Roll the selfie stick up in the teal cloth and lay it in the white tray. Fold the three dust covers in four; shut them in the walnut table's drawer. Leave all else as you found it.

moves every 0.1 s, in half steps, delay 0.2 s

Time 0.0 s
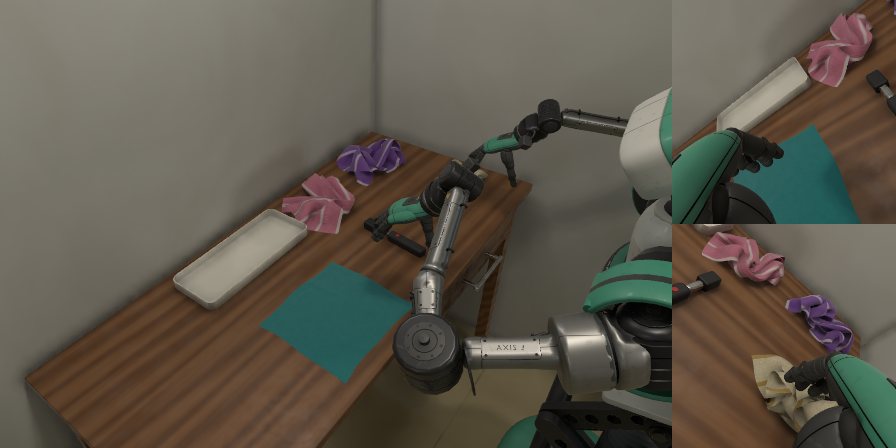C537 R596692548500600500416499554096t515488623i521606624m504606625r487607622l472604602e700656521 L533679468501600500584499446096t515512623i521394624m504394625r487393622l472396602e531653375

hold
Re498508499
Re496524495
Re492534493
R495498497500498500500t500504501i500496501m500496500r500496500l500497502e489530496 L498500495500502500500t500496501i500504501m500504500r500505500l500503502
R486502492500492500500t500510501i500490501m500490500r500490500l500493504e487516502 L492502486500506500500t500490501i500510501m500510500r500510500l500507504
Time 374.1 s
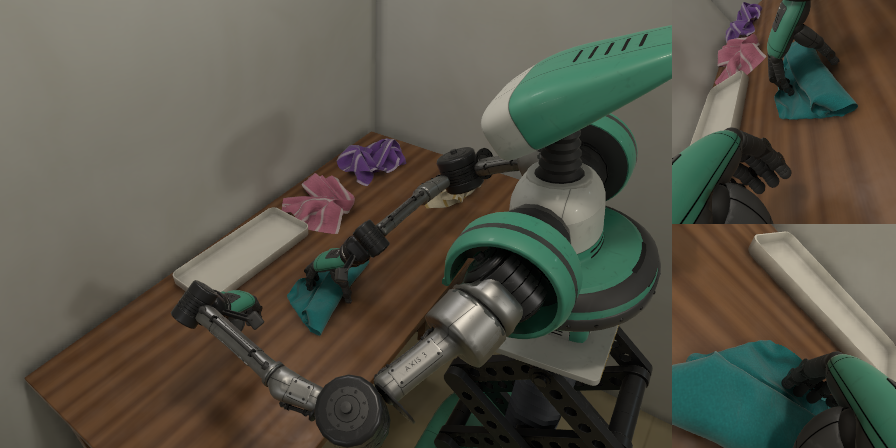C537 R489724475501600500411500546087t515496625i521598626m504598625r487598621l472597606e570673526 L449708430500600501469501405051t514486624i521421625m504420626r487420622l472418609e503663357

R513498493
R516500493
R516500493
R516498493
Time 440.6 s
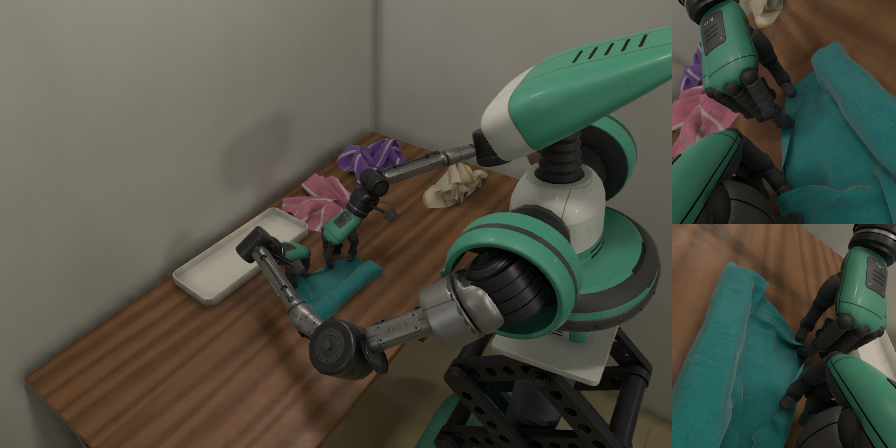C537 R495723502497600498414497448023t515521624i515574625m506544574r490540566l479539560e594669549 L471725486501600504442503418002t515466625i516443626m506456574r490460566l478461559e499679398

L503504502t500493499i501507498
L503504502t500493499i501506498
L503504502t500497500
Lt501493498
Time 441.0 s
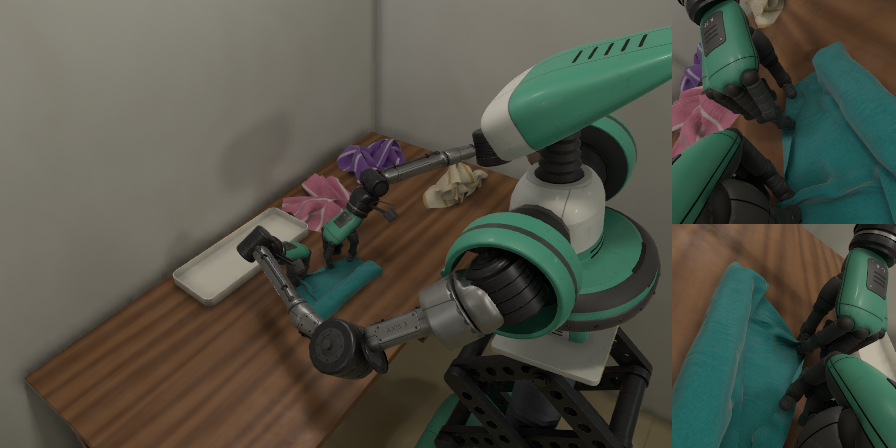C537 R495723502497600498414497448023t515521624i515574625m506544574r490540566l479539560e594669549 L471725486501600504442503418000t515462625i517448626m506456574r490460566l478461559e499679398

L502506501t502482493i503516494m500500497r500500498l500500498
Lt504472487i505526487r500500497
Lt504469485i505529485m500500497l501500497
Lm500500497r500500497
Lm500500497r500500497l501499498
L500502500m500500497l501499498
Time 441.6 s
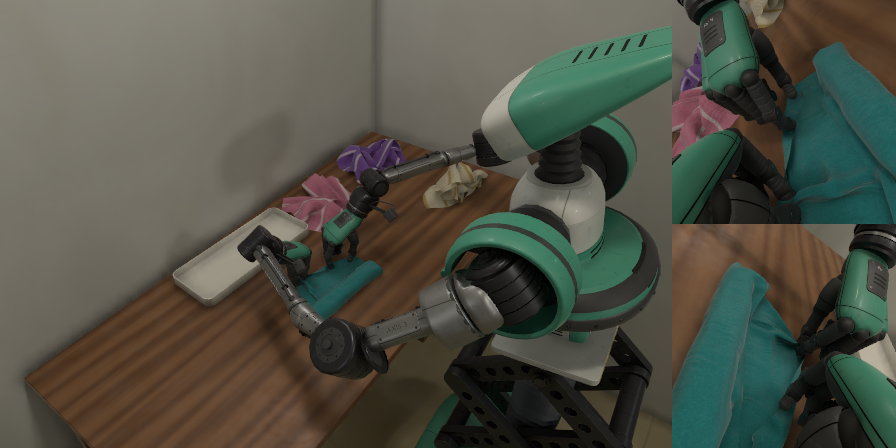C537 R495723502497600498414497448023t515521624i515574625m506544574r490540566l479539560e594669549 L471725486501600504442503418000t514461625i517448626m506456571r490460563l478460557e499679398

L500502500m500500497r500500497l500500498
Lt508472487m500500497l500500498
Lm500500497r500499497l500500498
Lm500500497l500499498
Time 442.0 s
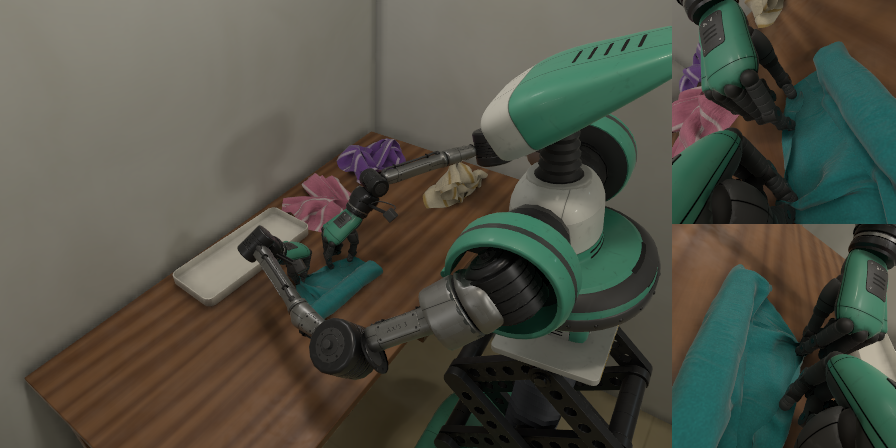C537 R495723502497600498414497448023t515521624i515574625m506544574r490540566l479539560e594669549 L471726487501600504442504418000t510458624i517449626m506456568r490460560l479460555e499679398

Lr500499498l500499498
Lm500499498r500499498
R499502502 Ll500499499
Lr499499499
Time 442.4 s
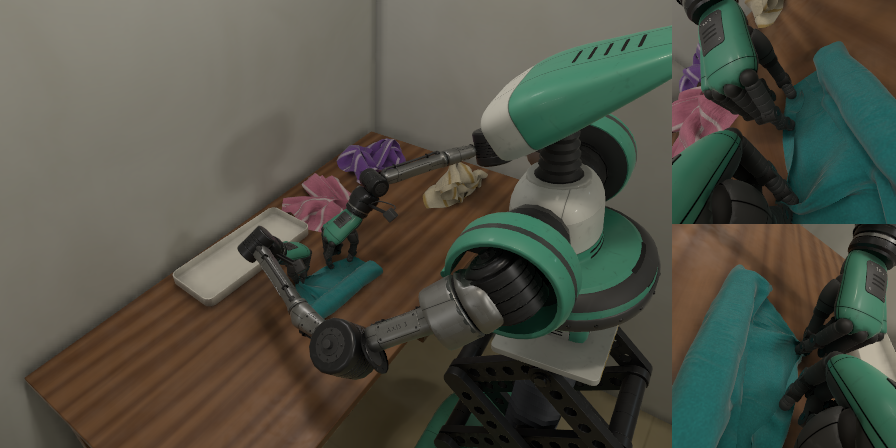C537 R495723502497600498414497448023t515521624i515574625m506544574r490540566l479539560e594669549 L471726487501600504442504418000t508457623i517451625m506456564r490459557l478459552e499679398

R499504502 Lr499498499
hold
R499502502
hold
Rt499499500
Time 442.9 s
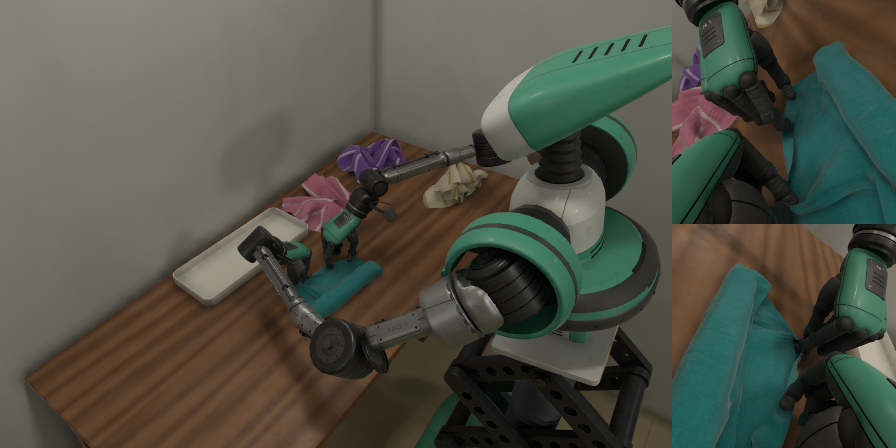C537 R495724502497600498414497448023t516521624i515574625m506544574r490540566l479539560e594669548 L471726486501600504442504418000t508457623i517451625m506455563r490457556l478458551e499679398

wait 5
Rt499504500i500496500
hold
R497502501i500496500
Rt500504500i500496500
Rt500504500i500496500
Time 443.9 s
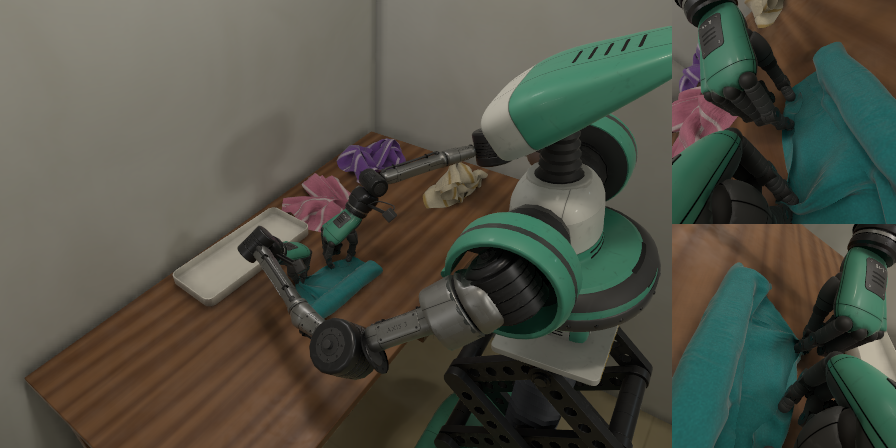C537 R495724503497600498414497448019t515523624i515570625m506544574r490540566l479539560e593669548 L471726487501600504442504418000t508457623i517451625m506455563r490457556l478458551e499679398

Ri500496500
Rt500504500i500496500
Rt500504500i500496500
Rt500504500i500496500
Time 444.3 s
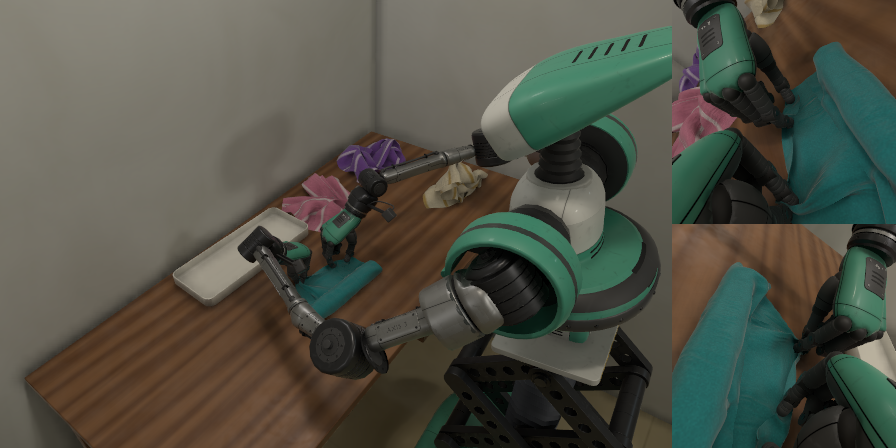C537 R495724503497600498414497448014t515526624i516566625m506544574r490540566l479539560e593669548 L471726487501600504442504418000t508457623i517451625m506455563r490457556l478458551e499679398

Rt500504500i500496500
Rt500504500i500495500
Rt499504500i500495500
Rt499505500i500495500
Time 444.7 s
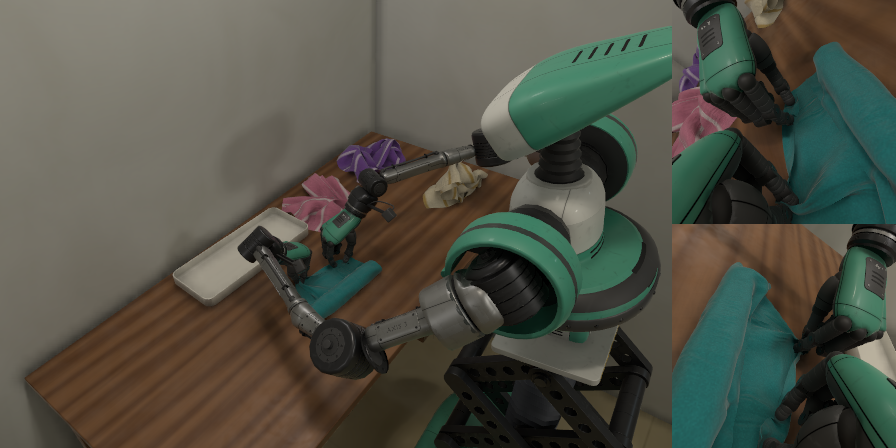C537 R495724503497600498414497448008t515530624i516562625m506544574r490540566l479539560e593669548 L471726487501600504442504418000t508457623i517451625m506455563r490457556l478458551e499679398

Rt500505500i501495500
Rt500505500i501494500
Rt500505500i501494500
Rt500505500i501494499
